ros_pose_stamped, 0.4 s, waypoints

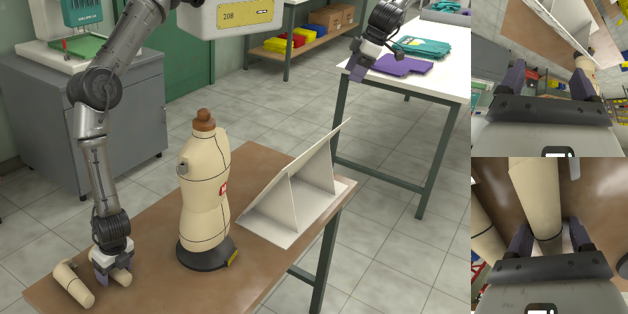R 323 -567 15, -14 -4 -99, -29 96 0, 64. L 356 212 440, -21 -27 -94, 76 -65 2, 78. Base. Camera 1152 -762 877, -70 49 -53, 56 83 3
right_pose: {position: {x: 0.3229, y: -0.5668, z: 0.0150}, orientation: {x: 0.149, y: -0.986, z: 0.011, w: 0.073}}
right_gripper: {position: 0.0644}
left_pose: {position: {x: 0.3562, y: 0.2116, z: 0.4395}, orientation: {x: 0.897, y: 0.407, z: -0.152, w: 0.082}}
left_gripper: {position: 0.0779}
base: {forward: 0.0000, left: 0.0000, turn_left: 0.000}

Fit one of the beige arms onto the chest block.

right_pose: {position: {x: 0.3230, y: -0.5665, z: 0.0151}, orientation: {x: 0.149, y: -0.986, z: 0.012, w: 0.073}}
right_gripper: {position: 0.0274}
